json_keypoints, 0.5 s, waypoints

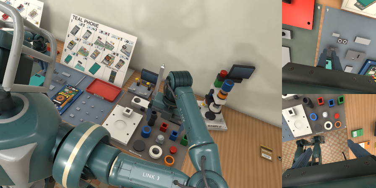R 309 -368 1053, 0 0 -100, 0 -100 0, 110. L 519 380 823, 0 0 -100, -1 -100 0, 15. Base. Camera -194 -404 1675, 68 19 -71, 40 -91 14
{"right": {"points": [309.0, -367.8, 1172.5, 309.0, -302.8, 1052.5, 309.1, -432.8, 1052.5]}, "left": {"points": [518.2, 379.9, 942.8, 518.3, 362.9, 822.8, 518.8, 397.6, 822.9]}, "base": [0.0, 0.0, 0.000]}

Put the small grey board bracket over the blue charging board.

{"right": {"points": [309.2, -367.8, 1172.5, 309.2, -302.8, 1052.5, 309.2, -432.8, 1052.5]}, "left": {"points": [517.5, 379.7, 925.7, 517.6, 362.7, 805.7, 518.1, 397.4, 805.8]}, "base": [-0.1, 0.1, 0.000]}
